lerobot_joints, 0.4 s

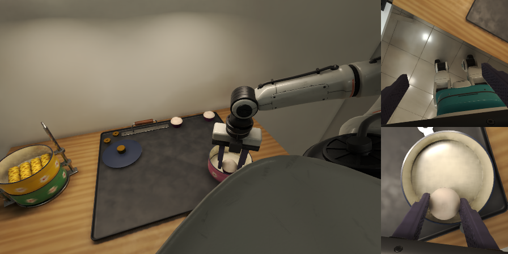R joints 61 107 -83 131 78 -69 92, 256 -459 64, 3 -7 -100, -91 -42 0, 52. L joints 139 21 -89 87 -44 109 -105, 333 68 469, 0 0 -100, 0 -100 0, 128. Torso joints 391. Base. Head -53 39. Camera 122 -68 551, 47 -62 -63, -79 -61 0
{"right_j1.pos": 61.1, "right_j2.pos": 107.1, "right_j3.pos": -83.1, "right_j4.pos": 130.6, "right_j5.pos": 77.9, "right_j6.pos": -69.0, "right_j7.pos": 92.5, "right_grip.pos": 40, "left_j1.pos": 138.5, "left_j2.pos": 21.2, "left_j3.pos": -88.5, "left_j4.pos": 87.3, "left_j5.pos": -43.8, "left_j6.pos": 108.7, "left_j7.pos": -105.3, "left_grip.pos": 100, "t1.pos": 391.5, "forward.pos": 0.0, "left.pos": 0.0, "turn_left.pos": 0.0, "pan.pos": -52.6, "tilt.pos": 39.2}

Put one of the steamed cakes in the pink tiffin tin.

{"right_j1.pos": 58.7, "right_j2.pos": 104.9, "right_j3.pos": -86.1, "right_j4.pos": 129.2, "right_j5.pos": 73.8, "right_j6.pos": -64.9, "right_j7.pos": 94.1, "right_grip.pos": 40, "left_j1.pos": 138.5, "left_j2.pos": 21.2, "left_j3.pos": -88.5, "left_j4.pos": 87.3, "left_j5.pos": -43.8, "left_j6.pos": 108.7, "left_j7.pos": -105.3, "left_grip.pos": 100, "t1.pos": 391.5, "forward.pos": 0.0, "left.pos": 0.0, "turn_left.pos": 0.0, "pan.pos": -52.5, "tilt.pos": 39.2}
